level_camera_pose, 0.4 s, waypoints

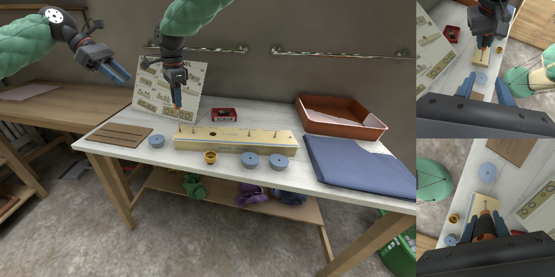R -114 251 577, 0 100 0, -45 0 89, 33. L -282 168 571, 71 71 -6, -9 0 -100, 44. Base. Camera 439, 0 59 81, 100 0 0
R472563394500600500455500589033 L429542393571571494491500400044 B500500500

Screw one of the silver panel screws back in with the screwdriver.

R471561394500600499443501582000 L430542393570571494491500400044
